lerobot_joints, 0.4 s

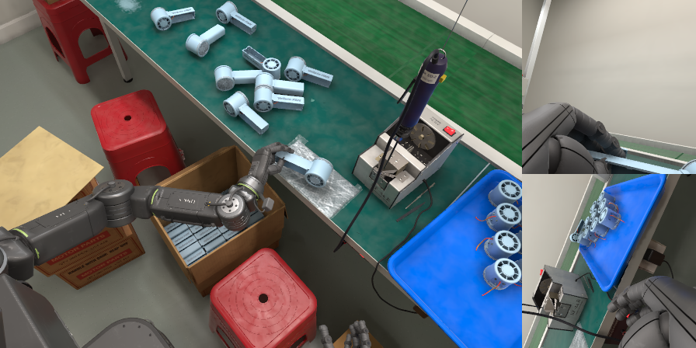R joints -48 79 51 127 -110 19 -48, 502 -309 119, 56 82 9, 74 -45 -49, 75, tips 13 -5 104, 17 83 105, 3 83 105, -11 84 102, -24 84 88. L joints 62 13 -64 79 -32 -71 127, 727 48 60, 91 -22 -35, -40 -71 -58, 0, tips 9 -47 95, 21 -49 105, 6 -50 107, -9 -36 46, -18 -35 43. Torso joints 444. Camera 299 -307 870, 36 38 -85, 73 -68 0
{"right_j1.pos": -48.2, "right_j2.pos": 79.0, "right_j3.pos": 50.6, "right_j4.pos": 126.8, "right_j5.pos": -109.7, "right_j6.pos": 19.5, "right_j7.pos": -47.5, "right_grip.pos": 94, "right_thumb_x.pos": 12.9, "right_thumb_y.pos": -4.8, "right_thumb_z.pos": 104.0, "right_index_x.pos": 17.2, "right_index_y.pos": 83.4, "right_index_z.pos": 104.9, "right_middle_x.pos": 3.5, "right_middle_y.pos": 83.2, "right_middle_z.pos": 105.2, "right_ring_x.pos": -10.8, "right_ring_y.pos": 84.0, "right_ring_z.pos": 102.3, "right_little_x.pos": -23.7, "right_little_y.pos": 83.5, "right_little_z.pos": 88.2, "left_j1.pos": 61.6, "left_j2.pos": 12.9, "left_j3.pos": -64.3, "left_j4.pos": 78.6, "left_j5.pos": -31.7, "left_j6.pos": -70.9, "left_j7.pos": 127.5, "left_grip.pos": 0, "left_thumb_x.pos": 9.4, "left_thumb_y.pos": -46.8, "left_thumb_z.pos": 94.6, "left_index_x.pos": 20.9, "left_index_y.pos": -48.6, "left_index_z.pos": 105.3, "left_middle_x.pos": 5.6, "left_middle_y.pos": -50.3, "left_middle_z.pos": 106.6, "left_ring_x.pos": -8.5, "left_ring_y.pos": -36.3, "left_ring_z.pos": 46.5, "left_little_x.pos": -18.2, "left_little_y.pos": -34.7, "left_little_z.pos": 43.1, "t1.pos": 443.7}

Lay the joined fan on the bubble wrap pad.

{"right_j1.pos": -45.5, "right_j2.pos": 76.3, "right_j3.pos": 49.3, "right_j4.pos": 126.6, "right_j5.pos": -103.9, "right_j6.pos": 21.2, "right_j7.pos": -54.7, "right_grip.pos": 94, "right_thumb_x.pos": 12.8, "right_thumb_y.pos": -4.9, "right_thumb_z.pos": 104.0, "right_index_x.pos": 17.2, "right_index_y.pos": 83.4, "right_index_z.pos": 104.9, "right_middle_x.pos": 3.2, "right_middle_y.pos": 83.1, "right_middle_z.pos": 104.7, "right_ring_x.pos": -10.8, "right_ring_y.pos": 83.9, "right_ring_z.pos": 102.3, "right_little_x.pos": -23.6, "right_little_y.pos": 83.6, "right_little_z.pos": 88.4, "left_j1.pos": 59.9, "left_j2.pos": 12.2, "left_j3.pos": -65.2, "left_j4.pos": 76.2, "left_j5.pos": -34.8, "left_j6.pos": -70.6, "left_j7.pos": 130.9, "left_grip.pos": 0, "left_thumb_x.pos": 19.4, "left_thumb_y.pos": -71.7, "left_thumb_z.pos": 72.7, "left_index_x.pos": 14.1, "left_index_y.pos": -22.0, "left_index_z.pos": 88.6, "left_middle_x.pos": 3.5, "left_middle_y.pos": -22.0, "left_middle_z.pos": 85.3, "left_ring_x.pos": -8.9, "left_ring_y.pos": -35.4, "left_ring_z.pos": 47.1, "left_little_x.pos": -17.7, "left_little_y.pos": -33.8, "left_little_z.pos": 43.8, "t1.pos": 443.7}
